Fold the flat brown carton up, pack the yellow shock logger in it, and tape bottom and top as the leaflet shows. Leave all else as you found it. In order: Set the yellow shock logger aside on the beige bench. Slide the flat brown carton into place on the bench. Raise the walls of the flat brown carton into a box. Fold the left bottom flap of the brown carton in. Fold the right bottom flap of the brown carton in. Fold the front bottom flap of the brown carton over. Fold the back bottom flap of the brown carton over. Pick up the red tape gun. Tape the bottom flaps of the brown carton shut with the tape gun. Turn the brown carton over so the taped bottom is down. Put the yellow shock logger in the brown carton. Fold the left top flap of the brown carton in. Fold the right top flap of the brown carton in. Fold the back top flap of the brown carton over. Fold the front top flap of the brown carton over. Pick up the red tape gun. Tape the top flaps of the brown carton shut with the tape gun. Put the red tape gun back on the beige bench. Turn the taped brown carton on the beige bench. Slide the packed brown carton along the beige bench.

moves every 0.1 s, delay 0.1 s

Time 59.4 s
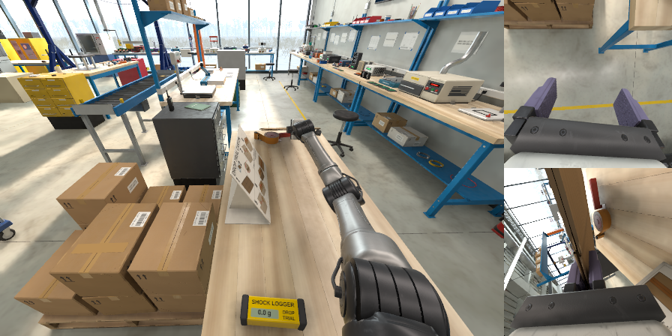C536 R552602475496540592502592460008e571605357 L412602209507591542598500482094e429564111 E428536

R497504515
R501500507
hold
hold
hold
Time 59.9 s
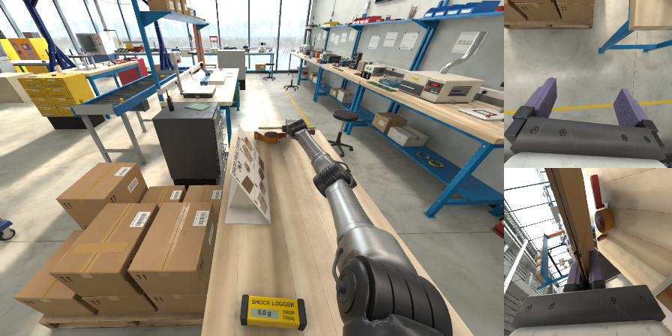C536 R548605484498539592501592461008e564596361 L412601209507591542598500482094e429564111 E428536

hold
hold
R500499501
hold
R500499501
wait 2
R500500502499500500500
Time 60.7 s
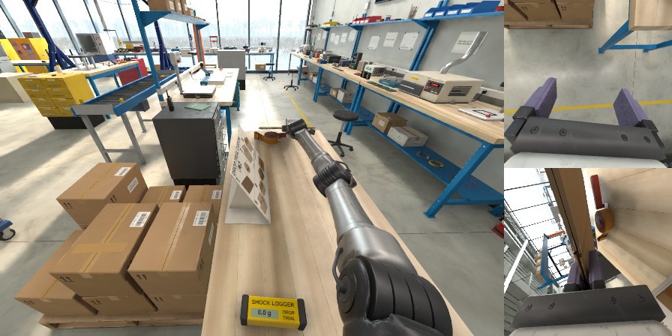C536 R548605484498539592501592461008e564596362 L412601209507591542598500482094e429564111 E428536

R500500503498500500500
R500500503497501500500
R500501502497501500500
R500499502498500500500
R500499501498500500500
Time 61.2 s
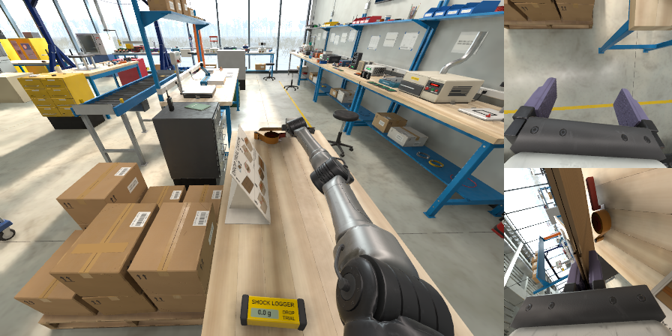C536 R548605485499544590501590456008e561593363 L412601209507591542598500482094e429564111 E428536

R500500500497500500500
R500501500497500500500
R500502499496500500500
R500502498495500500500
hold
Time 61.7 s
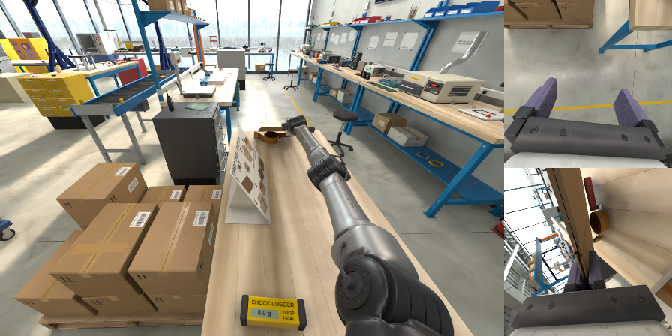C536 R548605485498547588501588453008e558590363 L412602209507591542598500482094e429564111 E428536

hold
hold
R500503496495500500500
R500503495494500500500
R502503493494500500500
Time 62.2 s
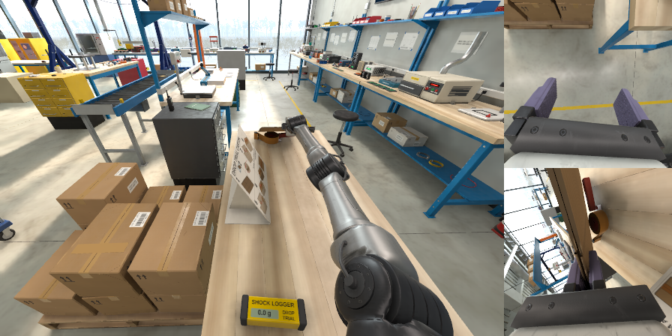C536 R548605485498548588501588452008e558590364 L412602209507591542598500482094e429564111 E428536

R503503489
R502503487
R501503486495500499500e519503496
R501502486e518503495
R502502486e514507496
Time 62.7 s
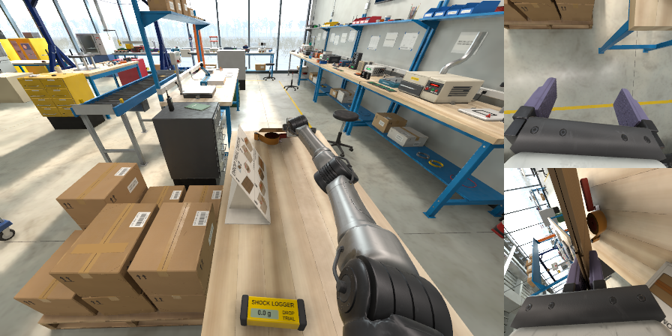C536 R549605481498550587501587450009e565593362 L412601209507591542598500482094e429564111 E428536

R503503486e511510496
R503503486e508512496
R503502488
hold
hold
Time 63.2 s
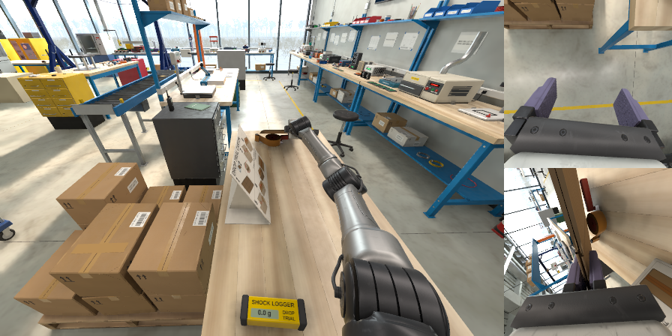C536 R550605476498550587501587450009e572600358 L412601209507591542598500482094e429564111 E428536

hold
R502501494
R505499488495500499500
R510498481
R513499476495500500500
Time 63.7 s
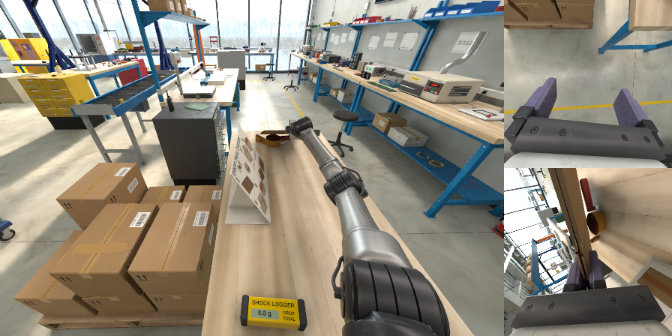C536 R551604474498551586501586449009e573603357 L412601209507591542598500482094e429564110 E428536

R515499473
R515499473495500499500
R515499473
R515499474495500499500
R515499473
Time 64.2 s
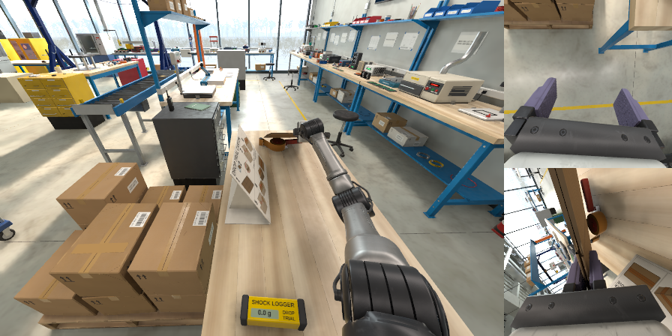C536 R558602459498553585501585447009e580614350 L412601209507591542598500482094e429564110 E428536

R514499473
R515499474495501499500
R515499474
R515499474495500499500e512506489
R515499473495500499500
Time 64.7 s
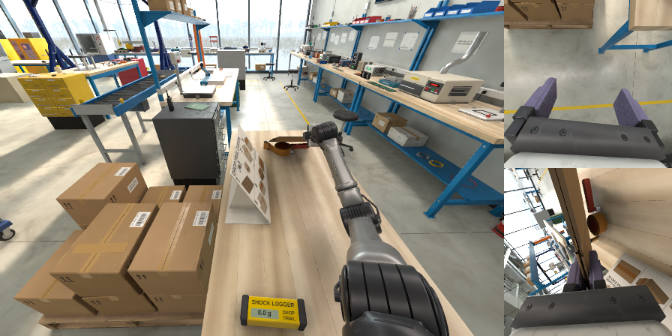C536 R565601447498554584500584446009e585623342 L412601209507591542598500482094e429564111 E428536

R515499473
R514499474495501499500
R514499474
R515499474495500499500
R515499474
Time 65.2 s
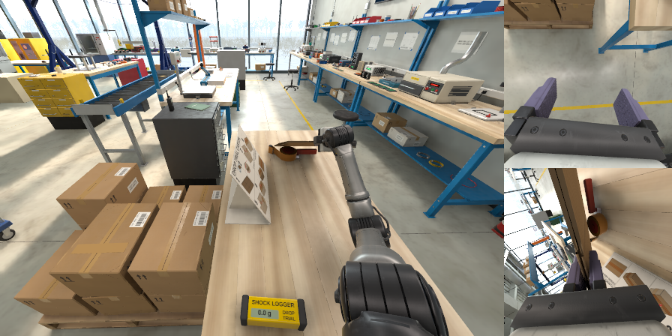C536 R574599431498556583500583444009e591629335 L412601209507591542598500482094e429564110 E428536

R514499475495501498500
R511499480
R508500485
R505501492496500499500
hold
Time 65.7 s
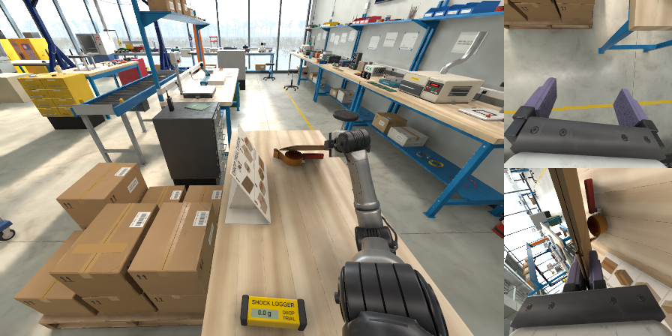C536 R580598420498558582501582442009e594632329 L412601209507591542598500482094e429564111 E428536

hold
hold
R499501499
R496502500 B499500498
R493502501496499499500 B499500496
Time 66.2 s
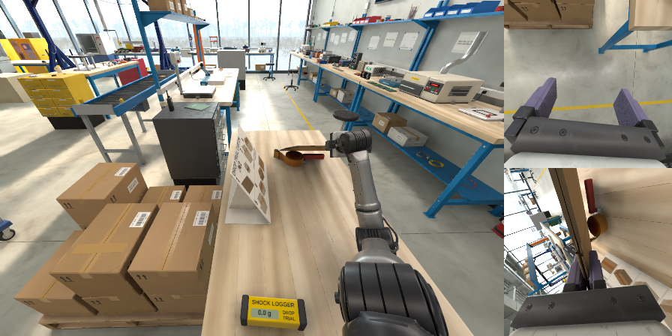C536 R580598419498558582500582442009e594633329 L412601209507591542598500482094e429564111 E428536

R490501501496498499500 B499500494
R486501501 B498499492
R482501501496498499500 B498499490
R480501502496497499500 B498499488
R477502502496496499500 B497499486
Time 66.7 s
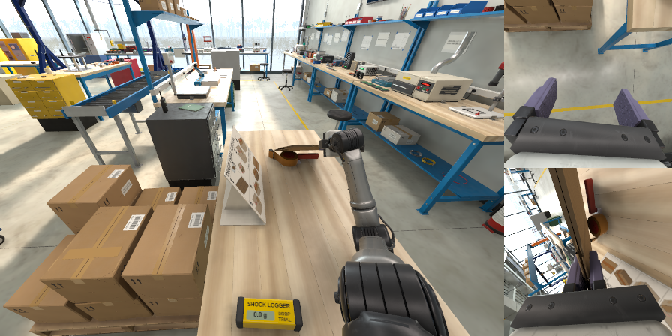C536 R574598420496558582502582442009e592632331 L412601209507591542598500482094e429564110 E428536

R473502502496496499500e498492509 B496499484
R471502502496496499500e498491510 B496499483
R469501502496496499500 B497498482
R467501502496496499500 B496498480
R464501502496495499500 B496499479
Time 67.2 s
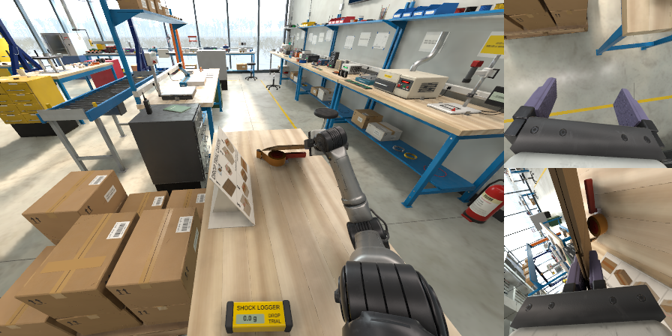C536 R558597422491558581506582442009e588630335 L412601209507591542598500482094e429564110 E428536

R464502500497495499500 B496498478
R462502499497495499500 B495497477
R460501499496495498500 B495497477
R460501499496495498500e493485515 B495498477
R460502497496495499500e493485514 B495498476
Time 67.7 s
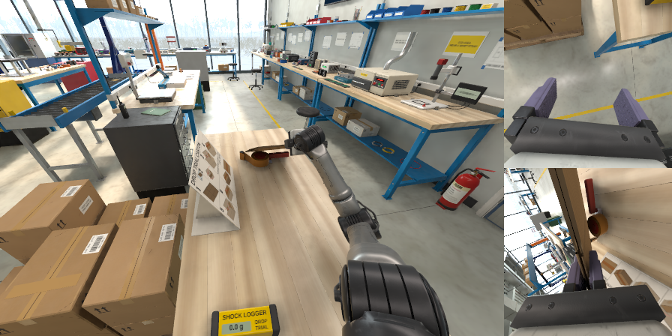C536 R537597423484558580511582443009e583627341 L412601209507591542598500482094e429564110 E428536

R460502495497494499500 B496497476
R460501496497494498500 B496497476
R460501496496495498500 B495497476
R462502494496495499500 B495497477
R464502493497495498500 B496497478
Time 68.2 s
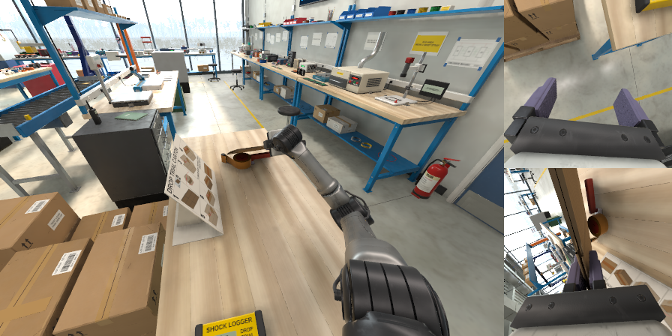C536 R515597421477558578516582444009e578621347 L412601209507591542598500482094e429564110 E428536

R465502492497495498500e491480514 B496497478
R466501493496496498500 B496498479
R469501493496496498500 B497498481
R472502492497496498500 B497497482
R473502492497496498500 B497497484
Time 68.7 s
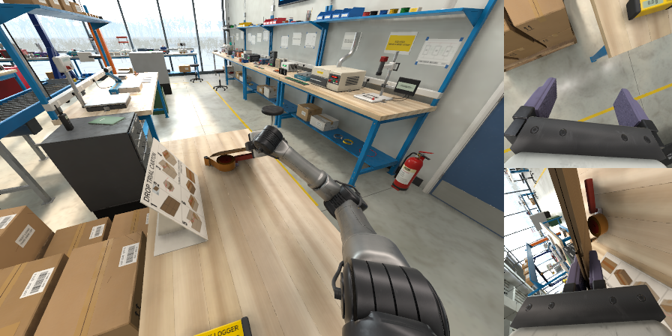C536 R497597418470558576520582446009e573613353 L412601209507591542598500482094e429564110 E428536

R477501493497497498500 B497498485
R480501494497497498500 B498498487
R483502493e494479509 B498498489
R485501495497498497500 B498499491
R489502496 B499499492
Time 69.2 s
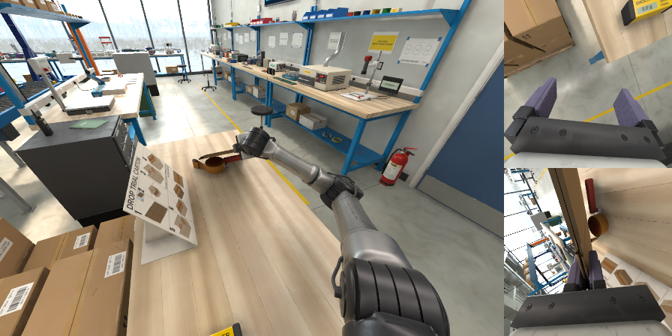C536 R485597415467558575523582447009e570607357 L412601209507591542598500482094e429564110 E428536

R493502496497499498500 B500499494
R496502497
hold
hold
hold
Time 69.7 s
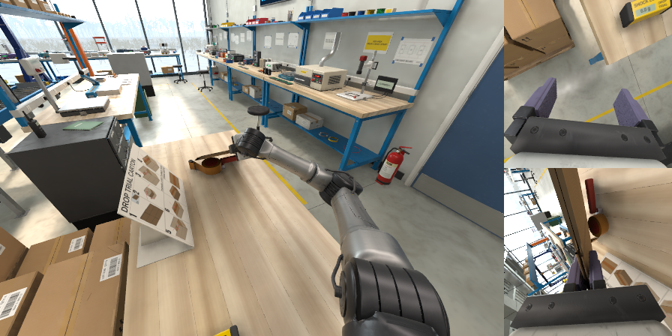C536 R482598414466557574524582448009e570603358 L412601209507591542598500482094e429564111 E428536

hold
R500500500500500500500 E502501
E518504
E546511
E581519
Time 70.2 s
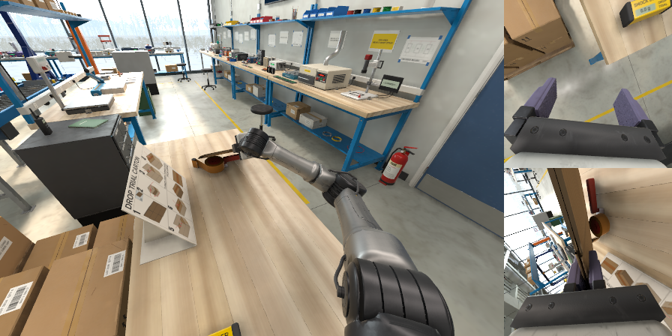C536 R489597415468556577521583448008e575604355 L412601212509591541598500478094e425564113 E430537

E611526
E632531
E640533
E635531
E617527
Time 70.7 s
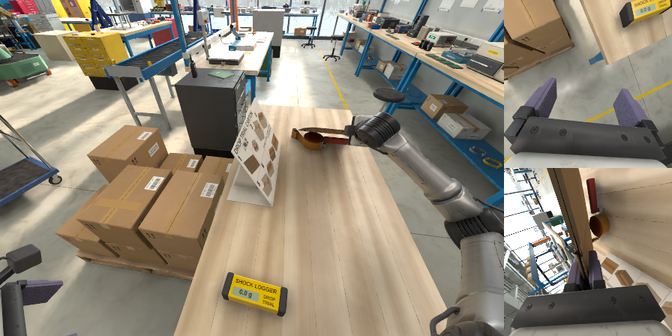C545 R602594386519556581486583446008e636600287 L420598267531591528566500425094e373561179 E466545

E587520
E551512
hold
hold
hold
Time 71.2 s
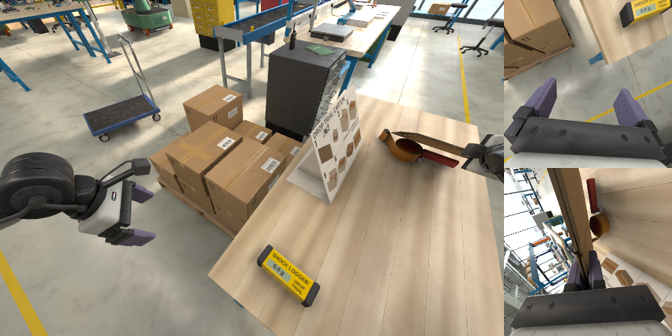C550 R653592337547556568467583455008e648598233 L440596293540591515534500406094e364559229 E488550

hold
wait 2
R498501500
R495501503 B499500497
R490500508498498501500 B498499493
R486500512498497501500 B498498489
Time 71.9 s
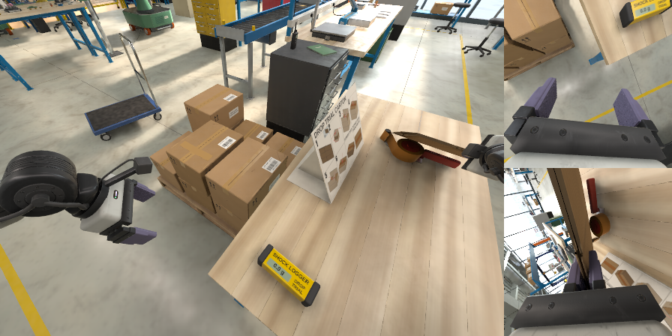C550 R652592338548556568467583455008e648597233 L441596294540591515534500406094e364559230 E488550

R484500514498497501500 B498497487
R485501513499497501500 B498498488
R488501509 B498499490
R492501504498499501500
hold
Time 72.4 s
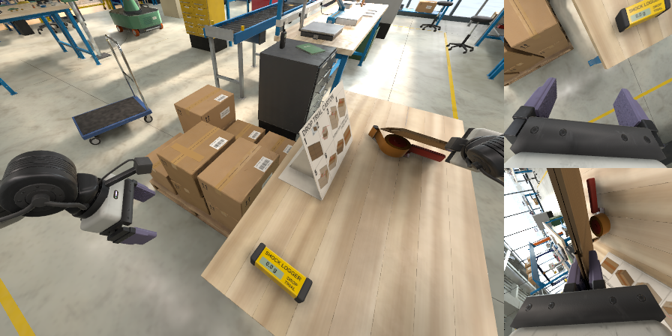C550 R645592344545556570469583454008e649588238 L441596293540591515534500406094e364559230 E488550

hold
hold
hold
hold
hold
R500500500500500500500e499506500
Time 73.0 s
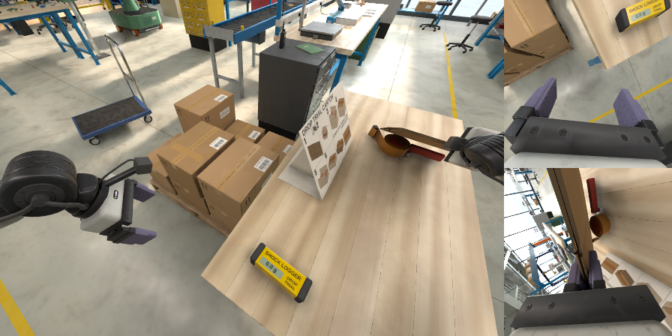C550 R644592345545556570469583453008e650586238 L441596294540591515534500406094e364559230 E488550

Re496515503
Re494521505
Re494518505
hold
hold
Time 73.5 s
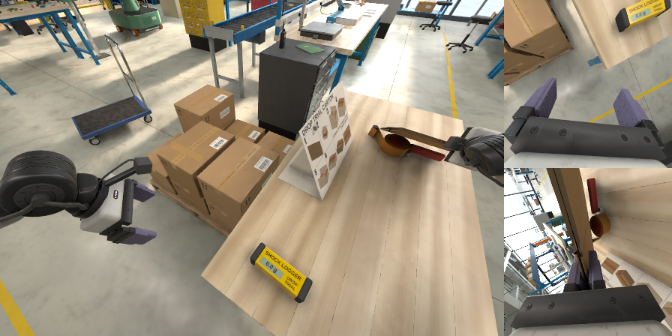C550 R645592345545556570469583454008e647594239 L441596294540591515534500406094e364559230 E488550

hold
hold
hold
R498500501
R496500503499499500500 B500499498
R493500506499498501500 B499499495
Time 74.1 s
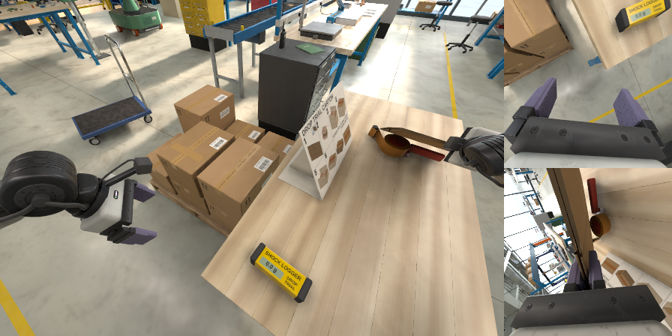C550 R644592345545555570469583454008e647594240 L441596294540591515534500406094e364559230 E488550

R490500509499498501500 B498499492
R485500510499498500500 B498498489
R482501512499497500500 B498497487
R480500515499496501500 B497497485
R477500517499496501500 B497497483
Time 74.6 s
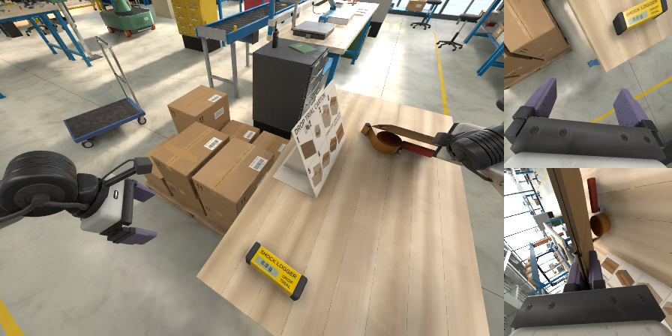C550 R638592350543555571471583453008e645595245 L441596294540591515534500406094e364559230 E488550

R473501518499496500500 B497496481
R471501520499496500500 B497496480
R470500521499495501500 B496496479
R468500520499495501500 B496496478
R466501519500495501500 B496495477
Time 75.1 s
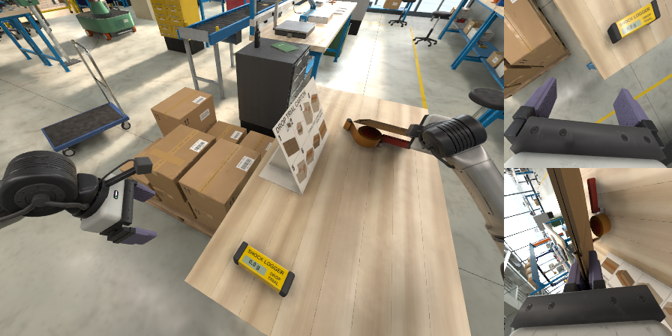C550 R624592360538556574474583451008e635602259 L441596294540591515534500406094e364559230 E488550

R466500520499495501500 B496495477
R466500520499494500500 B496495477
R465500518499494500500 B497495477
R466500516499495500500 B497495477
R467500515499496501500 B497495478
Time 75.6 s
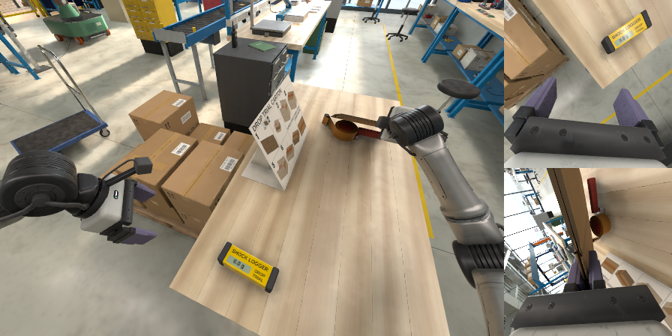C550 R605592371531556577479583449008e623606272 L441596294540591515534500406094e364559230 E488550

R469501513499496501500 B497495480
R472501512499496500500 B497496482
R475500511499496500500 B498497484
R477500509499497500500 B499497486
R480500507499498500500 B499497488
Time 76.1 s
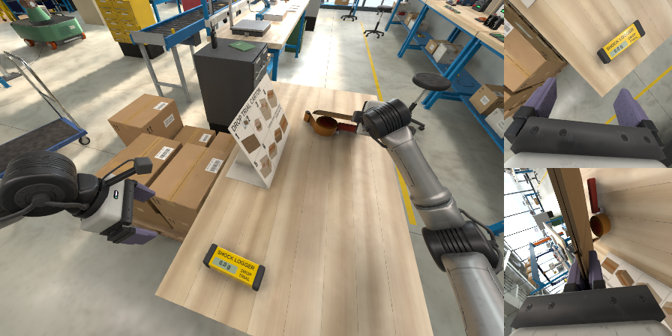C550 R589592379525556579483583447008e612607281 L441596293540591515534500406094e364559230 E488550

R485500506499498500500 B498497490
R490500503 B498498492
R493500501499499500500 B500499495
R495501501
R494500503499499500500 B500500499
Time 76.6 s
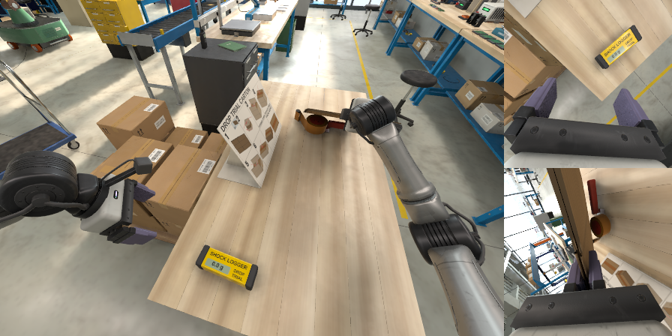C550 R582592382523555580484583447008e607607284 L441596293540591514534500406094e364559230 E488550

R492500502 B499499497
R489501502500498500500 B499498494
R486500505499498501500 B499498491
R482499507499497501500 B498498488
R477500507499497500500 B498497486
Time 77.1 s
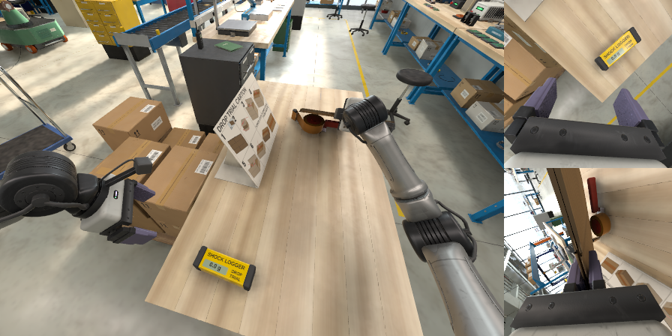C550 R577592383521556580485583447008e604607286 L441596293540591515534500406094e364559230 E488550

R474501507499496500500 B499496484
R472500508499496500500 B498495483
R469500509499496500500e482495510 B498495481
R465500508499496500500e481493511 B498495479
R464500508499495500500e480493511 B497495478
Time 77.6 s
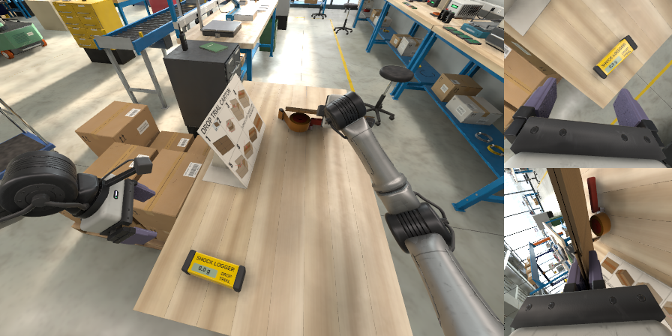C550 R562592388516556582489583446008e595606291 L441596294540591515534500406094e364559230 E488550

R462500508499495500500e478493510 B498495478
R461500507499495500500e478492509 B498494477
R461500507499495500500e478492509 B498494477
R462500505499495500500e477493508 B498494477
R463500504499495500500e477493507 B498495477
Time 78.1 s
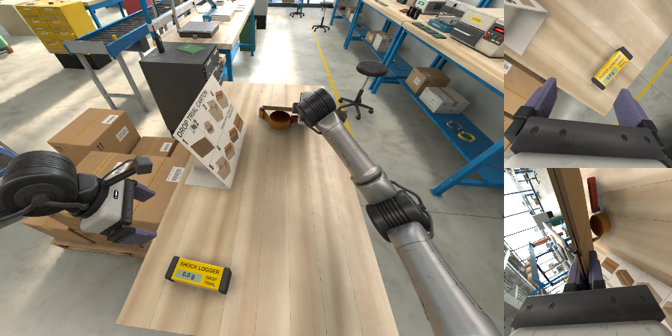C550 R542592392509556583494583445008e583602297 L441596294540591515534500406094e364559230 E488550

R463500503499496500500e477492507 B498495478
R465500503499496500500e478493506 B499495479
R468500502499496500500e479493505 B499495481
R471500502499496500500e481493504 B499495482
R473500500499497500500e482494503 B499496484
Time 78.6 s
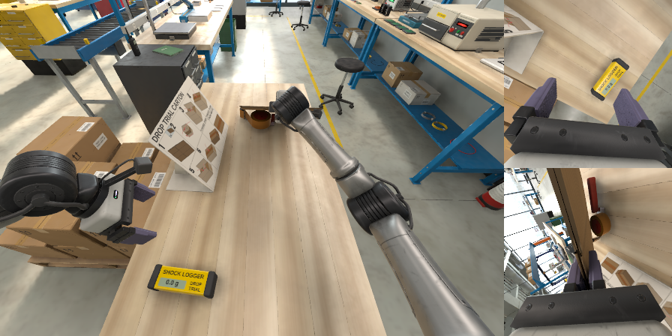C550 R522592395502556583498583444008e571599300 L441596294540591515534500406094e364559230 E488550

R477501500499498500500e485496502 B499496487
R481500500499498500500 B499497489
R486500500499498499500 B499498491
R490500499 B500499494
R494501499 B500499497
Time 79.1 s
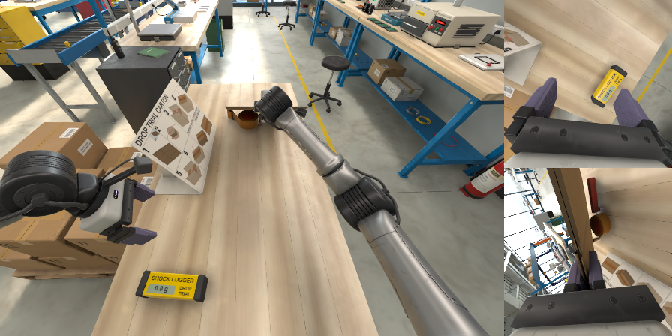C550 R512591395498556583500583444008e564597301 L441596294540591515534500406094e364559230 E488550

R497500500499500500500
hold
hold
hold
hold
R500500500e508490502
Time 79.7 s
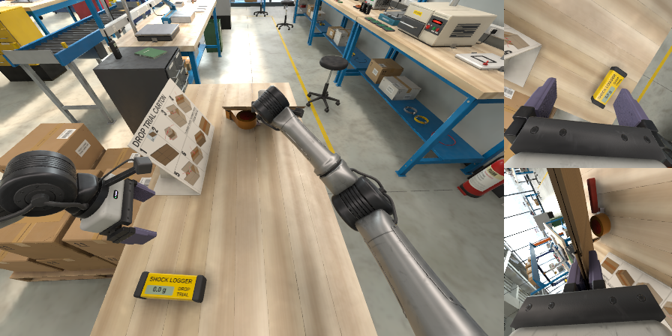C550 R509591395498556583500583444008e562596301 L441596294540591515534500406094e364559230 E488550

Re512483504
Re513480504
R500500500500500500500e512481503
Re510481503
Re509479503
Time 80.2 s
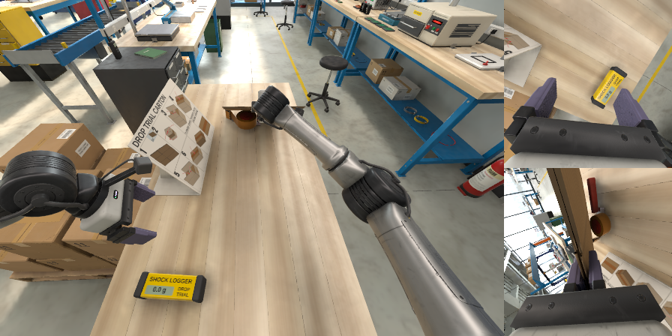C550 R509592395498555583500583444008e567589303 L441596294540591515534500406094e364559230 E488550

hold
hold
hold
R501501498498500499500
R502501498496499499500
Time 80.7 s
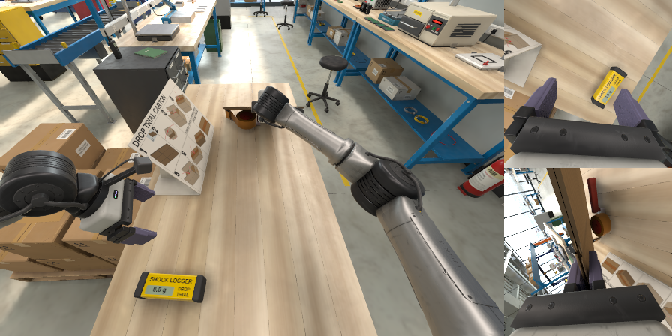C550 R509591395498555583500583445008e570584303 L441596294540591515534500406094e364559230 E488550

R503502498494499499500
R503503496493499499500
R504503492
R505502487
R508501481
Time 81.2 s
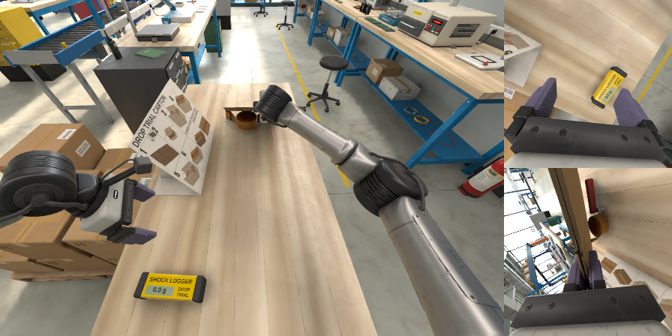C550 R511591394497558582501582442009e572584303 L441596294540591515534500406094e364559230 E488550

R509500477494501498500
R510500475
R510500474495500499500e520498496
R510501475
R510500475495500499500
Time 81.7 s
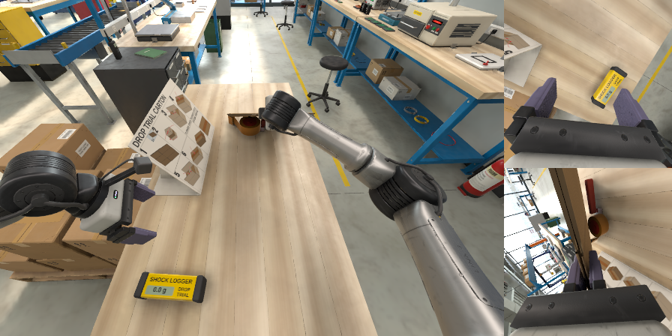C550 R514591383497559581501581441009e582585301 L441596294540591515534500406094e364559230 E488550

R510500475
R510499475495500498500
R510500475
R510500475495500499500
R509500475
